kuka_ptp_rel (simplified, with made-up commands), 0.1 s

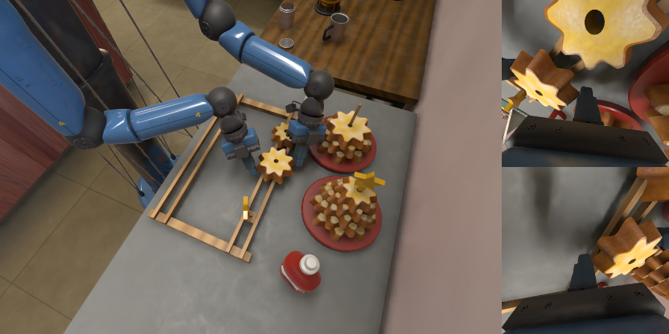R joints -30 -7 103 -27 -82 96, 445 -121 51, 42 -28 -87, 85 45 27, 0. L joints -18 28 57 29 -77 -45, 567 -57 52, -1 -50 -87, 85 45 -27, 0. Torso joints 828. Base. Camera 554 -456 712, -16 45 -88, 96 28 -3

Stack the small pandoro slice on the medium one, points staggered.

R: PTP_REL {A1 0.20, A2 0.28, A3 1.68, A4 0.14, A5 -1.67, A6 -1.07}
L: PTP_REL {A1 -0.09, A2 -0.45, A3 2.67, A4 -0.18, A5 -1.90, A6 1.19}
